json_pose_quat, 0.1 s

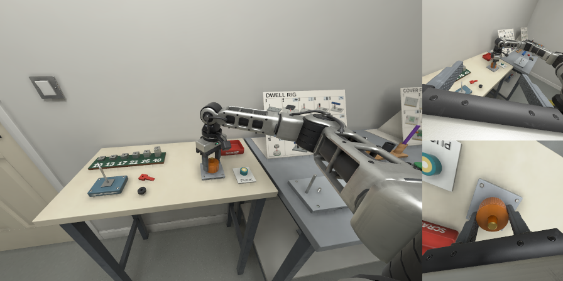R 503 -236 37, 0 0 -100, -30 95 0, 53. L 431 265 355, 25 -95 -19, -97 -25 -1, 110. Base. Head -27 31. Camera 120 -41 400, 77 -39 -51, -45 -89 0
{"right": {"position": [0.503, -0.236, 0.037], "rotation": [0.002, 0.154, -0.988, 0.000], "gripper": 0.053}, "left": {"position": [0.431, 0.265, 0.355], "rotation": [0.387, 0.609, -0.473, 0.506], "gripper": 0.110}, "base": [0.000, 0.000, 0.000], "head": [-0.467, 0.534]}

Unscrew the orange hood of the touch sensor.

{"right": {"position": [0.504, -0.236, 0.038], "gripper": 0.067}, "head": [-0.465, 0.534]}
